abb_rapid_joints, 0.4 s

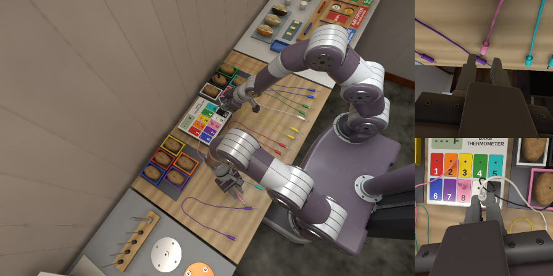R joints -13 32 9 109 -2 -4 2, 548 -74 158, 53 13 -84, 23 -97 0, 12. L joints -2 50 9 108 -13 48 -5, 312 220 51, -55 18 -82, -32 -95 0, 26. Torso joints 770. Base. Camera 247 344 1017, 30 -26 -92, -83 -54 -12
T_ROB_R: MoveAbsJ [-13.2,31.9,9.1,109.5,-2.1,-3.7,2.3], vmax, fine, tool0;
T_ROB_R: g_MoveTo 11.5;
T_ROB_L: MoveAbsJ [-1.5,49.6,9.1,107.6,-13.1,48.3,-5.1], vmax, fine, tool0;
T_ROB_L: g_MoveTo 25.5;
Set_torso [769.9];
Set_base [0.0,0.0,0.0];

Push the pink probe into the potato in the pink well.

T_ROB_R: MoveAbsJ [-15.6,37.9,17.0,110.2,0.3,-31.4,-1.2], vmax, fine, tool0;
T_ROB_R: g_MoveTo 0.0;
T_ROB_L: MoveAbsJ [-2.1,56.2,10.7,103.4,-15.0,48.4,-3.2], vmax, fine, tool0;
T_ROB_L: g_MoveTo 0.0;
Set_base [-0.1,-0.1,0.0];
